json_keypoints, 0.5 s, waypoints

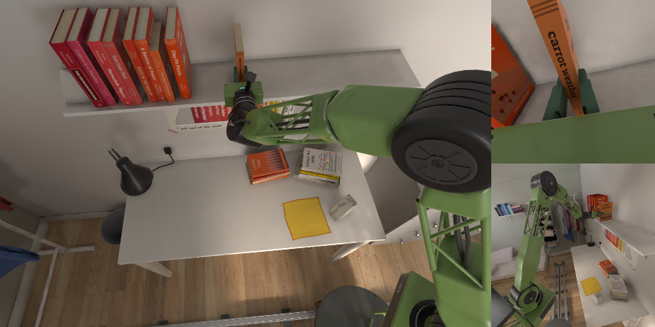R 958 -252 1508, 64 -77 0, -77 -64 0, 19. Base. Camera 549 298 2093, 29 -40 -87, -82 -57 -2
{"arm": {"points": [881.7, -159.5, 1507.9, 973.5, -239.2, 1508.1, 943.4, -264.3, 1508.0]}, "base": [0.0, 0.0, 0.000]}

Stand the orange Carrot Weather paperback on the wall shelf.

{"arm": {"points": [881.7, -159.4, 1505.9, 979.3, -234.4, 1506.1, 937.6, -269.0, 1506.0]}, "base": [0.0, 0.1, 0.000]}
